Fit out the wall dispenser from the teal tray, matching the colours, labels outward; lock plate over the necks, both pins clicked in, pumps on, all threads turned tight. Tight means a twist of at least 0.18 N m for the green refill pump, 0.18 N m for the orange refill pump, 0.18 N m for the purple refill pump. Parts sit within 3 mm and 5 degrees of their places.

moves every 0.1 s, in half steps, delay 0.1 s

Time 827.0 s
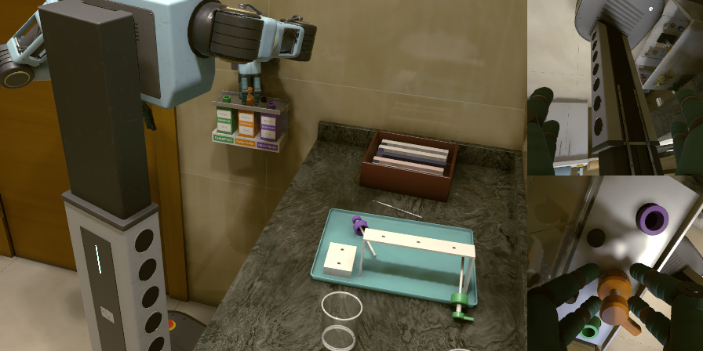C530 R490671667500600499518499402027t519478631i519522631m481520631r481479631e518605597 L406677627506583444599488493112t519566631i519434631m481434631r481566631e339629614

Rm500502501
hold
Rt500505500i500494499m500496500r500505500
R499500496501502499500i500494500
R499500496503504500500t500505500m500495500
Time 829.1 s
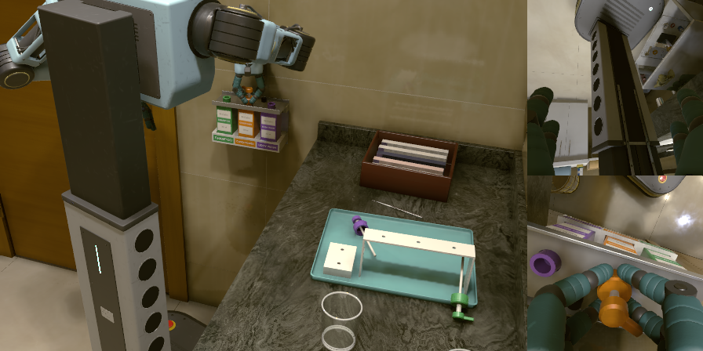C530 R490672667500600500405500531003t519491629i519510630m481512630r481487630e517611596 L406677627506583444599488493112t519566631i519434631m481434631r481566631e339629614

R502496496500608500500
hold
hold
hold
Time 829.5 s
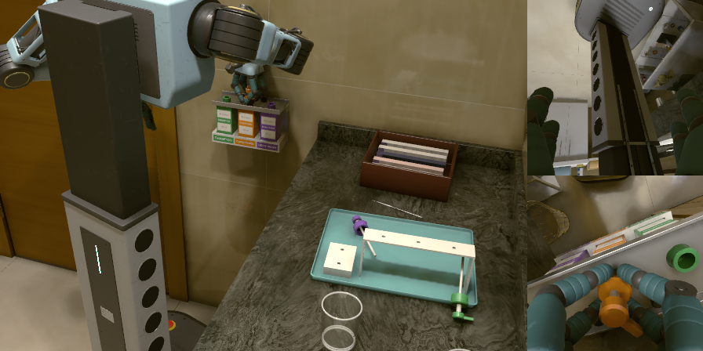C530 R490672668500600499428501570003t519491629i519510630m481512630r481487630e516612596 L406677627506583444599488493112t519566631i519434631m481434631r481566631e339629614

hold
hold
R502498496
hold
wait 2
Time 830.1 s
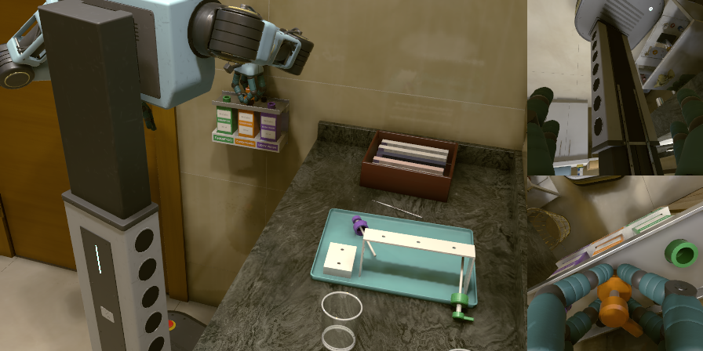C530 R490672668500600499429501571003t519491629i519510630m481512630r481487630e516612596 L406677627506583444599488493112t519566631i519434631m481434631r481566631e339629614

hold
R503496494501494501500t499503498i500490495m500488495r500512495
R503496494501492501500t499496501i500501499m500499499r500502499
R503496494501488501500t499489502i500510501m500508501r500493501
R502496493500482500500t500488502i500511501m500509501r500491501
R500496494500468500500t500489502i500511501m500509501r500490501
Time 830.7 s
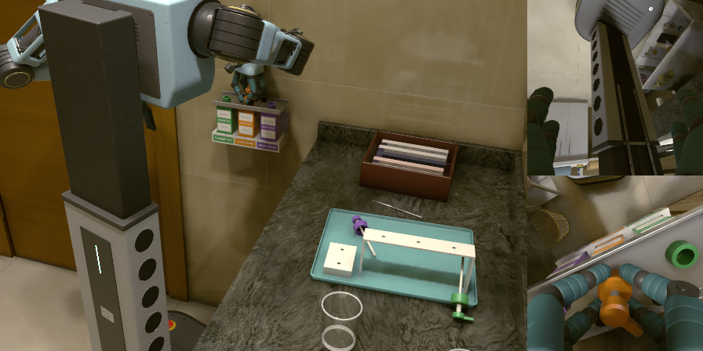C530 R490672667500600500427500568015t519484630i519515630m481516630r481485630e517612595 L406677627506583444599488493112t519566631i519434631m481434631r481566631e339629614

R500498497500434500500t500496501i500507501m500507501r500495501
R500500497500398500500i500502500m500502500r500498500
R500500497500372500500
R500498497500358500500i500499500
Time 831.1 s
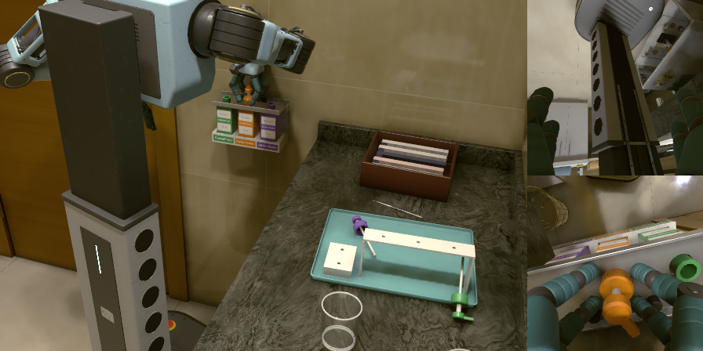C530 R490672667500600500404500529029t519478631i519523631m481523631r481478631e517610596 L406677627506583444599488493112t519566631i519434631m481434631r481566631e339629614

R500498497500352500500m500499500
R500498497500350500500
R500500494500350500500
R500500494500348500500
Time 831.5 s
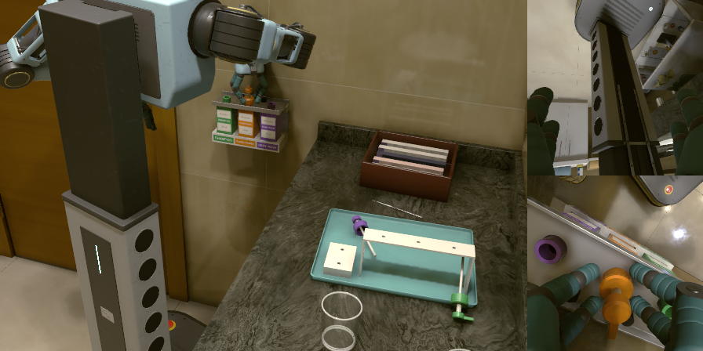C530 R490671668500600500407500462026t519478632i519520630m481522631r481478631e518608596 L406677627506583444599488493112t519566631i519434631m481434631r481566631e339629614

R502500493500348500500
R502500496500348500500i500503501
R501498499500350500500
R500498500500356500500i500501500
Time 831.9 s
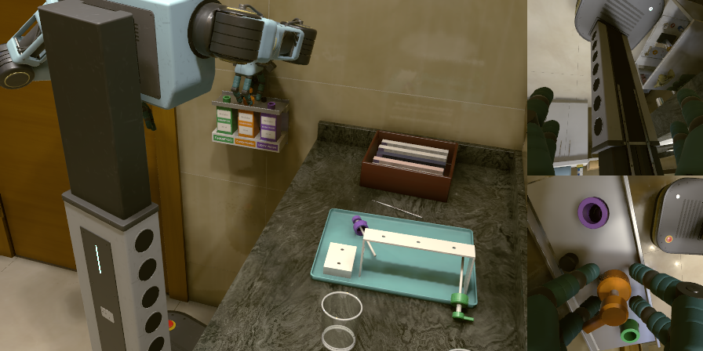C530 R490672667500600500472500404028t519478632i519522631m481522631r481478631e518606597 L406677627506583444599488493112t519566631i519434631m481434631r481566631e339629614

R500498500500394500500
R500498497500436500500
hold
hold
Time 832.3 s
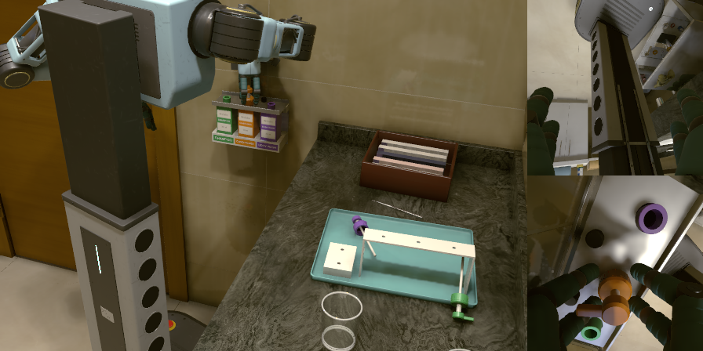C530 R490671667500600499517499401028t519478632i519522631m481520631r481478631e518605597 L406677627506583444599488493112t519566631i519434631m481434631r481566631e339629614

hold
R500500497m500502501
Rm500503501
Rt500506500i500494500m500497501r500506500
R500500497501502501500i500490500m500496500r500510500
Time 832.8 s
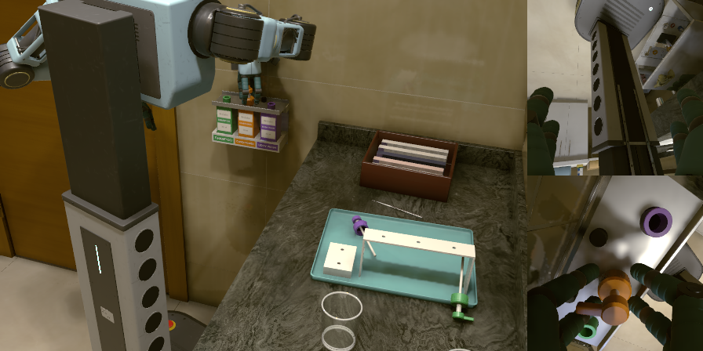C530 R490671667500600499519499402026t519479632i519521631m481520631r481479631e518605597 L406677627506583444599488493112t519566631i519434631m481434631r481566631e339629614

R500500497501504501500t500506499i500495500m500496500r500505500
R500498497501508501500t500506500i500495500m500495500r500505500
R502498496500512500500i500497500m500495500r500501500
R502498496500518500500t500501499i500497499m500498499r500503499
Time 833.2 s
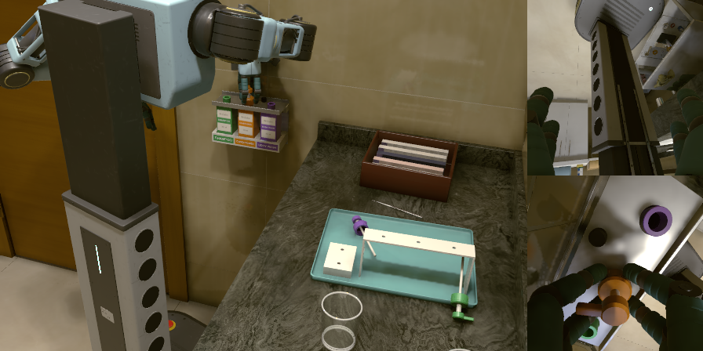C530 R490672667500600500515500401011t519486632i519513631m481515631r481485631e519605597 L406677627506583444599488493112t519566631i519434631m481434631r481566631e339629614

R502498496500530500500t500504498i500493497m500493497r500509497
R500498497500564500500t500507496i500489495m500488495r500514494
R500498497500600500500i500489495
R501498499501628499500
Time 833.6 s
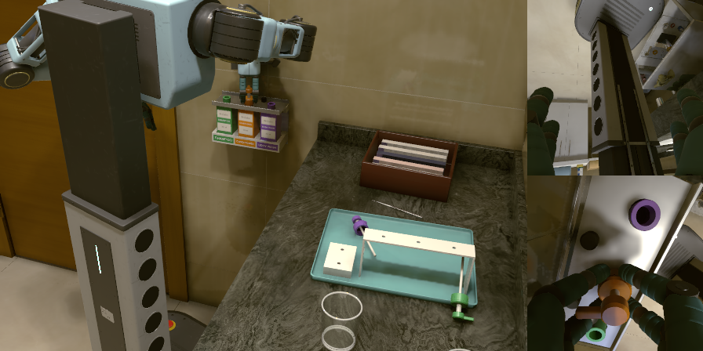C530 R490672667500600500480500402005t519489629i519510629m481512630r481488630e518605597 L406677627506583444599488493112t519566631i519434631m481434631r481566631e339629614

R500498497501642499500t500505498i500490496m500490496r500512495
R502498496500648500500t500506497i500488494m500488494r500513494
R502498496500650500500t500507497i500486493m500486493r500515493e493518498
R502498496500652500500t500508497i500486493m500486493r500516493
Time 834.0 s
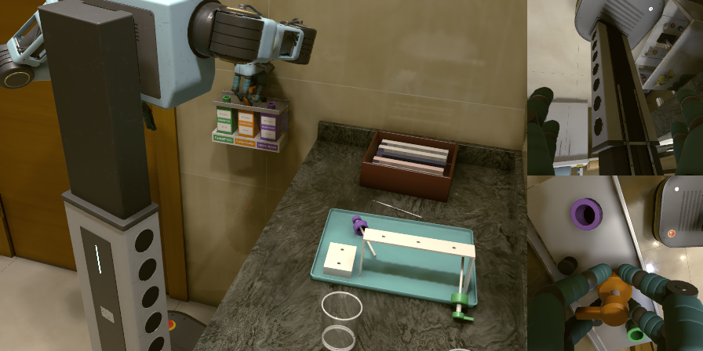C530 R490672667500600500417500444004t519490629i519510629m481511629r481489630e518607596 L406677627506583444599488493112t519566631i519434631m481434631r481566631e339629614

R502496496500652500500
R502496496500652500500t499507497
R502496496500652500500
R502496496500652500500i500486493
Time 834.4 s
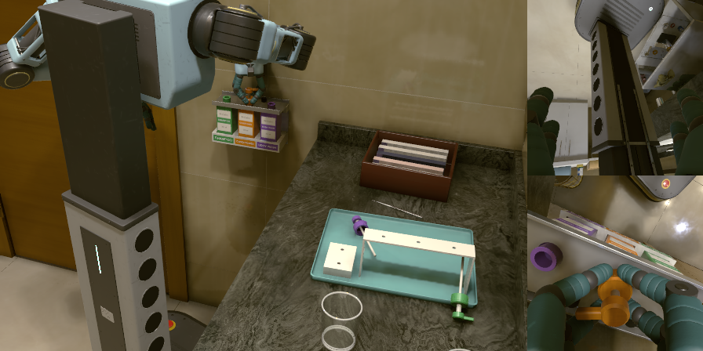C530 R490672667500600500402500521003t519490629i519510629m481511629r481489630e517610596 L406677627506583444599488493112t519566631i519434631m481434631r481566631e339629614

R500496497500644500500
R502496496500606500500
hold
R502496496500528500500
